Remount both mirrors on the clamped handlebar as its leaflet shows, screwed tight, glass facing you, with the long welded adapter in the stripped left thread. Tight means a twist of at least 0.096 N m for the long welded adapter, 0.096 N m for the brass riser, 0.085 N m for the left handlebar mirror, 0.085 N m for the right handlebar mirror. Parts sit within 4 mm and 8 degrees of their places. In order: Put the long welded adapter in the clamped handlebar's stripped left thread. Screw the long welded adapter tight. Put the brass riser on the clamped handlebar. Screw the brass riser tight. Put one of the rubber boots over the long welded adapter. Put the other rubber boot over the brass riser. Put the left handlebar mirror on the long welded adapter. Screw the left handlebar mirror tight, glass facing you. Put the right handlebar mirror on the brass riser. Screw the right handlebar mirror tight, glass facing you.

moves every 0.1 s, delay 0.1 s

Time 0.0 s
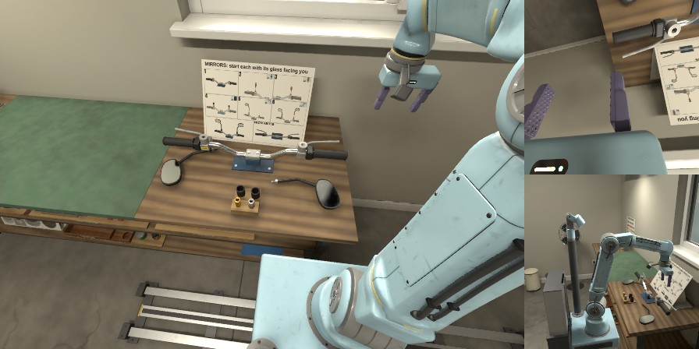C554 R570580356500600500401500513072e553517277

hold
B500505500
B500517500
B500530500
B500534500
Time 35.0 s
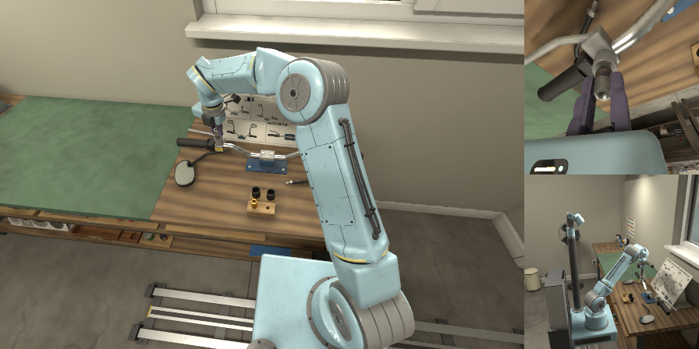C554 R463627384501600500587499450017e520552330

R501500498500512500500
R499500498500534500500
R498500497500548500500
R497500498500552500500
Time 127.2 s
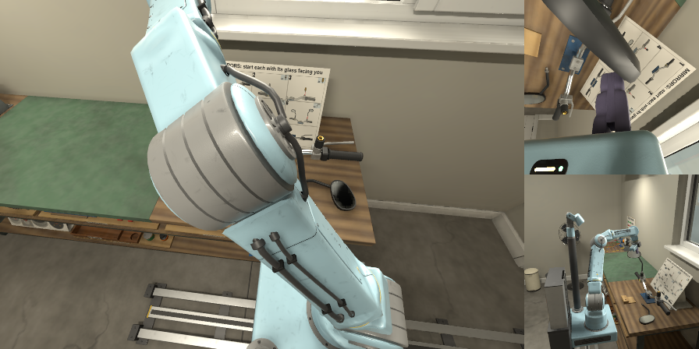C554 R455575374489595529441470575000e488537283

R474500536e486530547
R487501543e496530554
R507501545500499501500e507523551
R525501542
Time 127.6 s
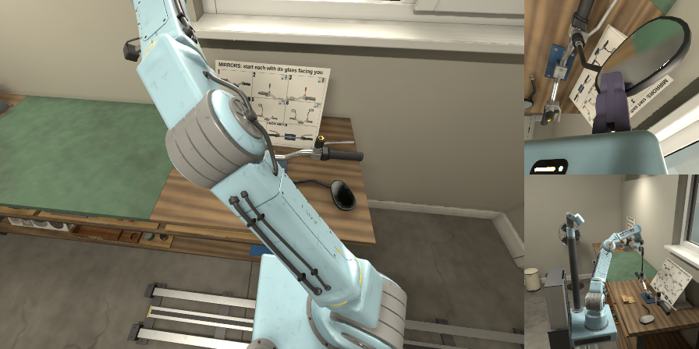C554 R448576388490595529441471575000e484548298

R540499529
R548499513
R544498491
R536499475
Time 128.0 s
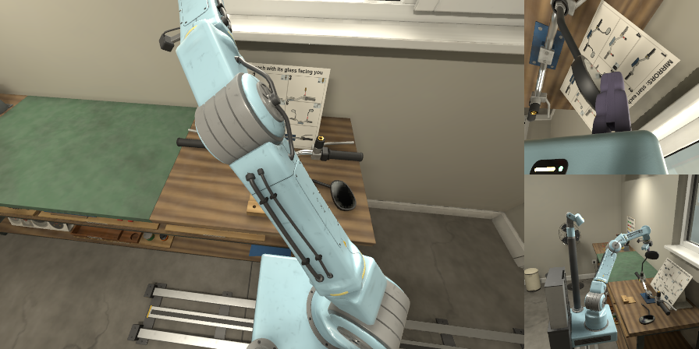C554 R465576397489595529441470575000e491548307

R524500462
R509500454e505474450
R489500455e498485456
R471501461
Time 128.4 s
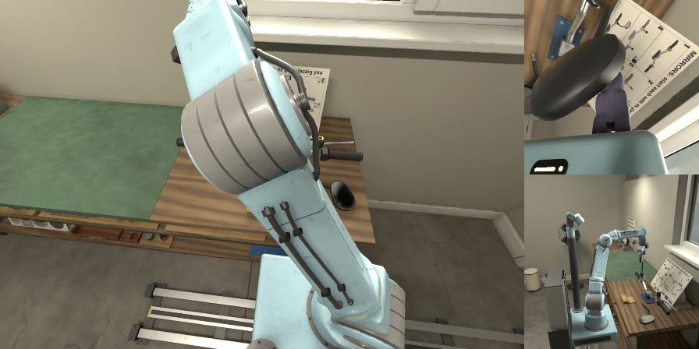C554 R472576380488595529441469575000e495534288

R459501477
R453500496
R457501515
R467500530
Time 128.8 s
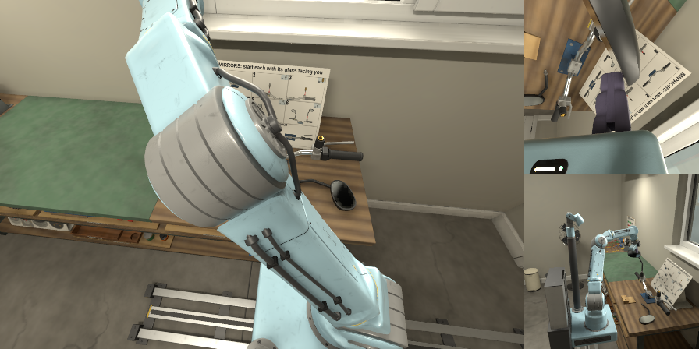C554 R453576375489595529441470575000e487539285

R481500540
R499501546
R518500544
R535499535
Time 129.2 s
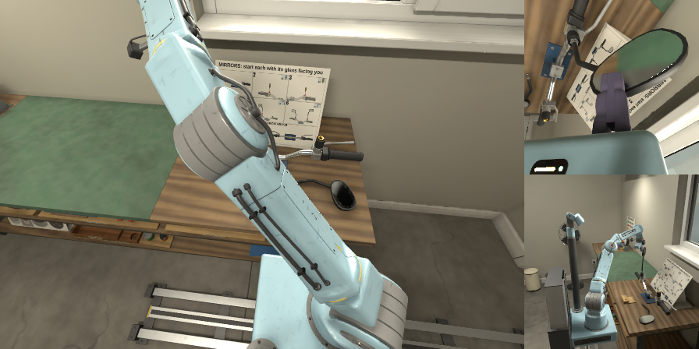C554 R450576391489595529441471575000e485549302

R544499518
R545499499e511477481
R540499482
R529500466
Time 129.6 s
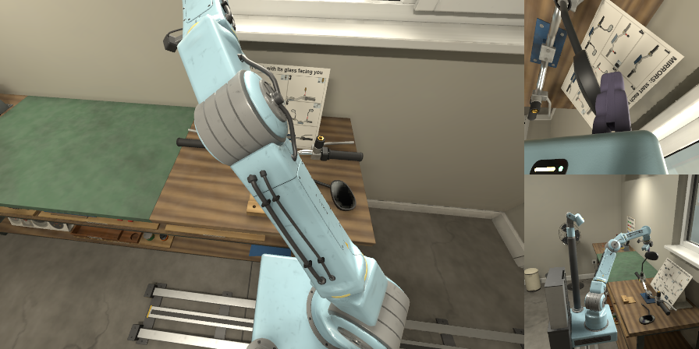C554 R468576396488595529441470575000e492546305

R517500456
R496500453
R478500458
R462500471
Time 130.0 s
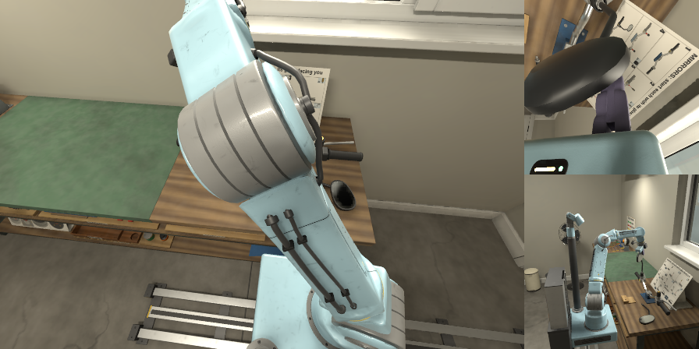C554 R469576376488595529441470575000e495532282

R454500488
R454500509e474525518
R461500521
R476501524
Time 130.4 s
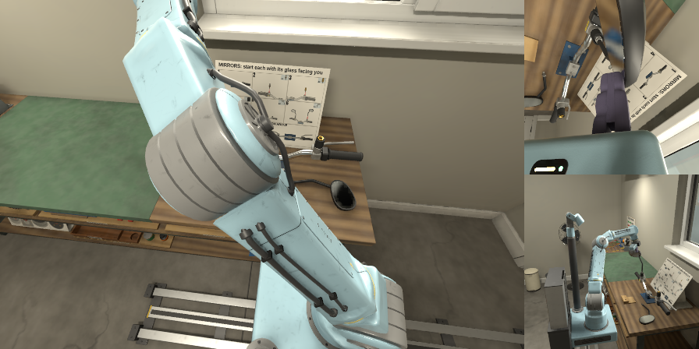C554 R452575376489595529441470575000e487538284

R489501519
R496500512
R498500507
hold
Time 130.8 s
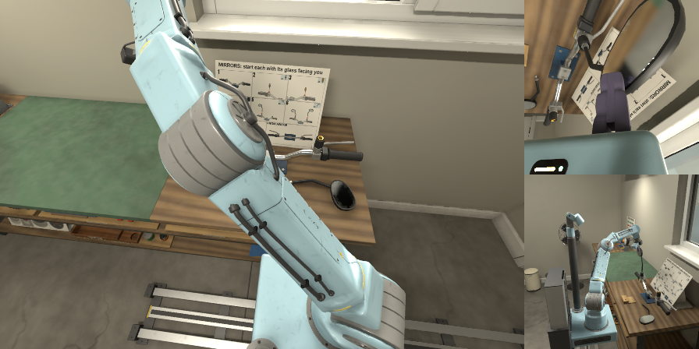C554 R447576382489595528441471575000e484545294

hold
R500500500
R501499496
R502493494
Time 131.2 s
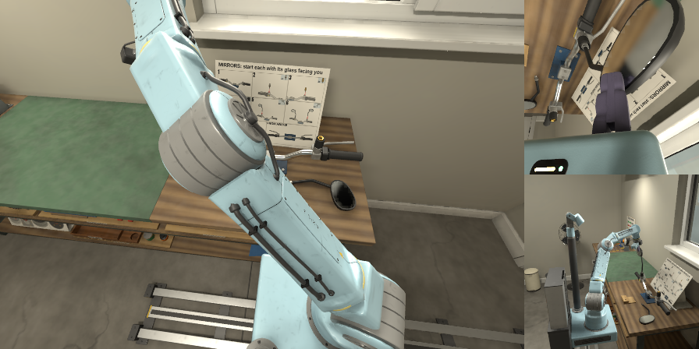C554 R447576382489595528441471575000e484545294

R503485493
R502478495
R501475498
R501480500
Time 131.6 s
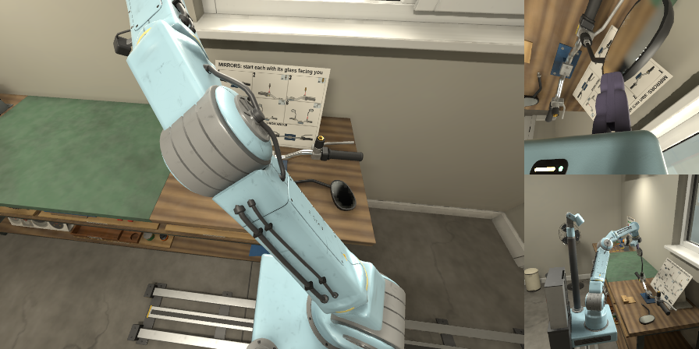C554 R448568379489595529441470575000e486543293

R500488500
R499495500
hold
hold
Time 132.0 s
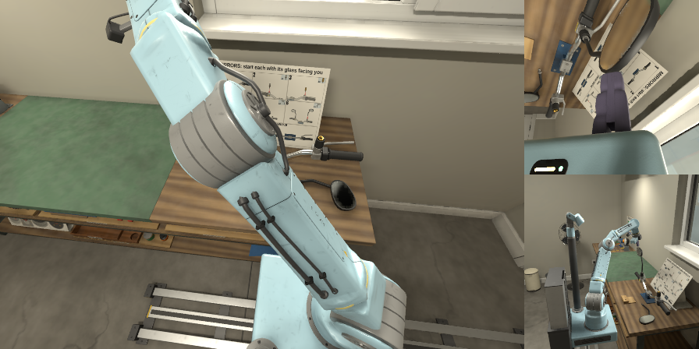C554 R448564379489595529441470575000e487543295

B500501499
B500508489
B500520472
B500532457
B498536453
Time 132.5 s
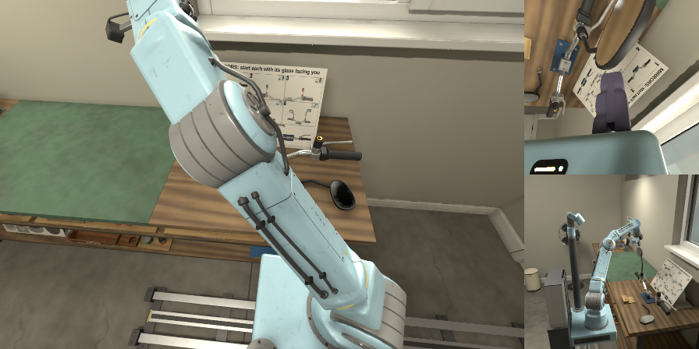C554 R448563379488595529441470575000e487543296

B497529462
B499516479
hold
B500499500
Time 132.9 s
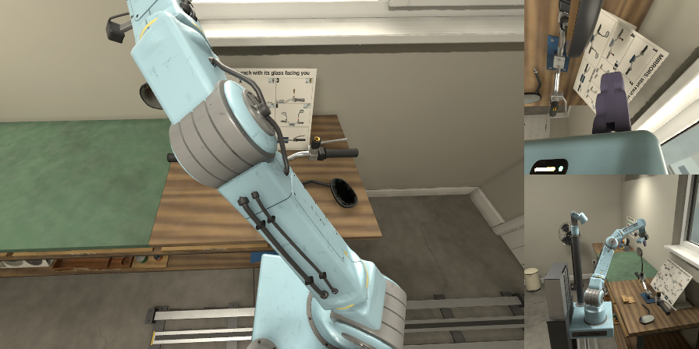C554 R448564379489595529441470575000e488543295

B500500499
B499502497
B499504495
B500505494
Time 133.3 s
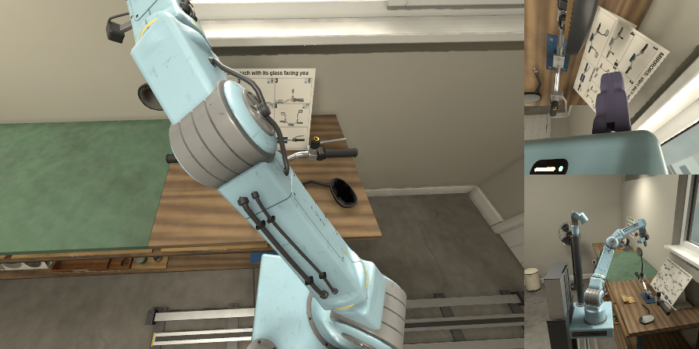C554 R448564379489595529441470575000e487543296

B499505493
B499506493
B499507492
B498507490
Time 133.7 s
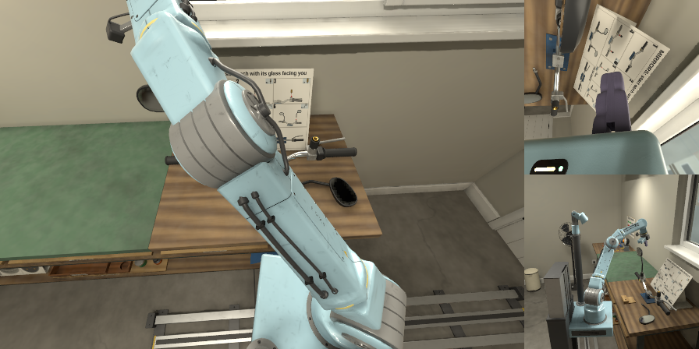C554 R448564379488595529441470575000e487543296

B498508490
B499508489
B499509489
B498509488
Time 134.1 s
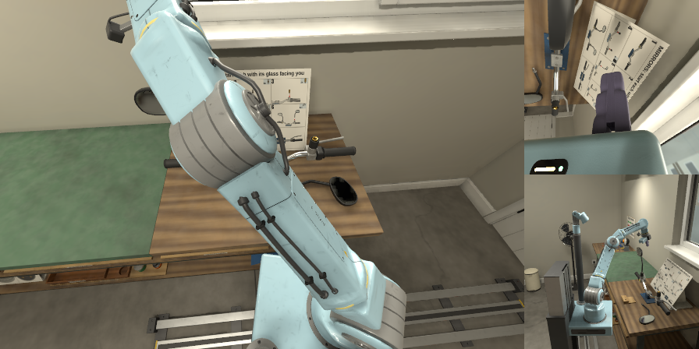C554 R448564379489595529441470575000e488543296

B497509488
B497510487
B498510487
B498510487
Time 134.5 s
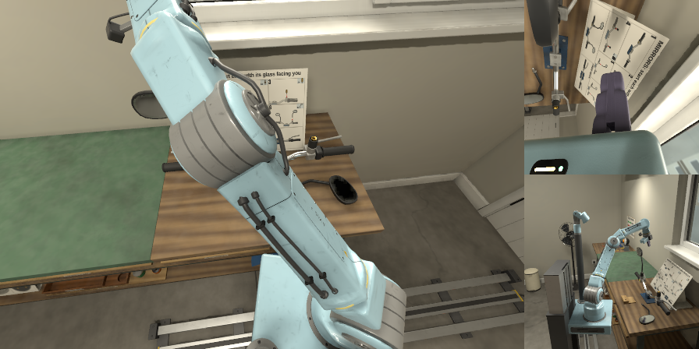C554 R448564379489595529441470575000e487543296

B497510487
B497510487
B498510488
B497509488
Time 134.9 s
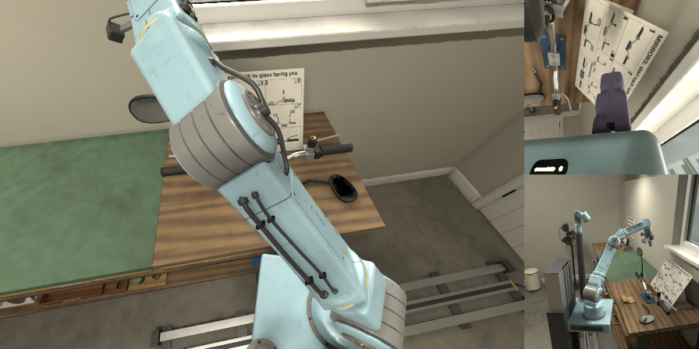C554 R448564379489595529441470575000e488543296

B497509488
B498509488
B497508489
B497508490
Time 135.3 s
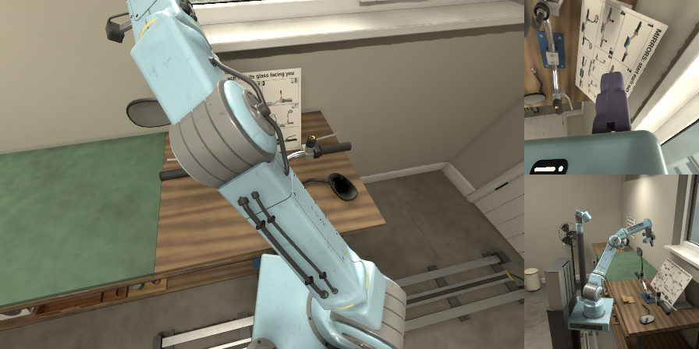C554 R448564379489595529441470575000e487543295

B497508491
B497507491
B498506492
B498505493
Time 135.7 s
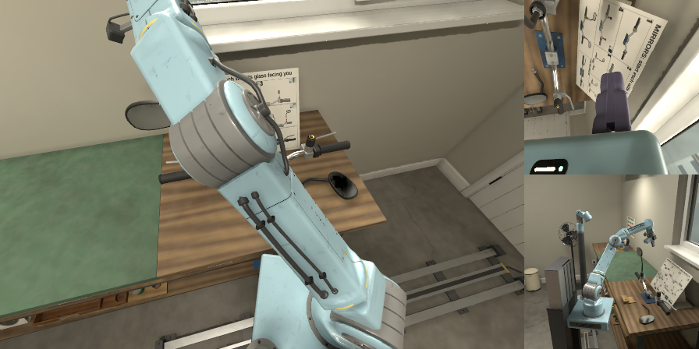C554 R448564379489595529441470575000e488543296

B498504494
B499504495
B499503496
B499502497
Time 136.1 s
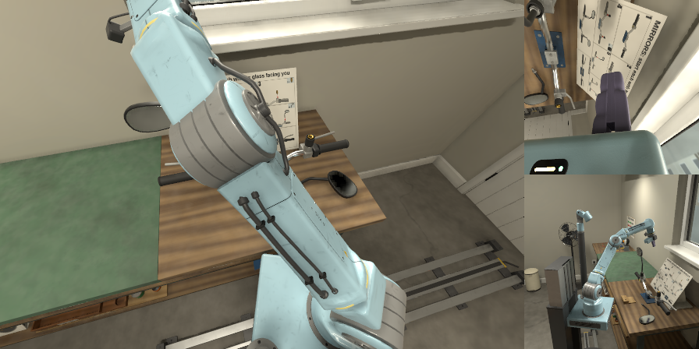C554 R448564379489595529441470575000e487543296

hold
hold
hold
hold
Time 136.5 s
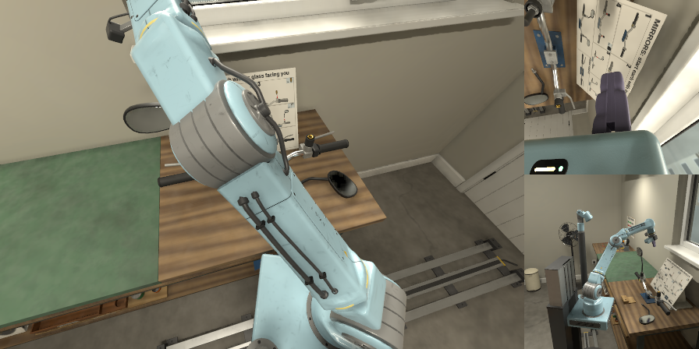C554 R448564379489595529441470575000e487543295

hold
hold
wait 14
B499503503
B495511509
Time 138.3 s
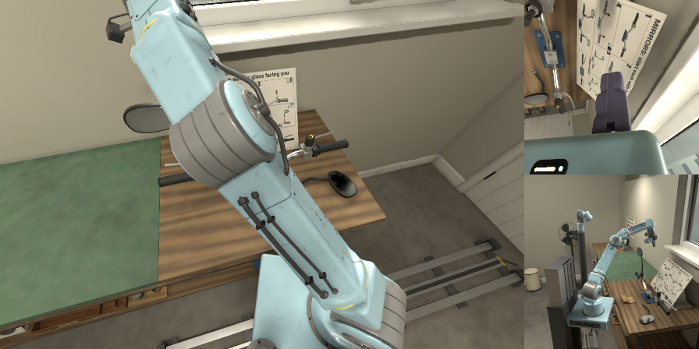C554 R448564379489595529441470575000e487543295

B491523519
B487534528
B484543535
B483551541
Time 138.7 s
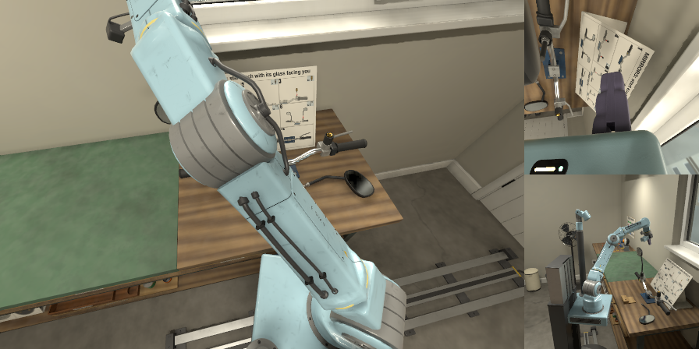C554 R448564379489595529441470575000e491543297

B482557545
B483560548
B486561549
B489560547
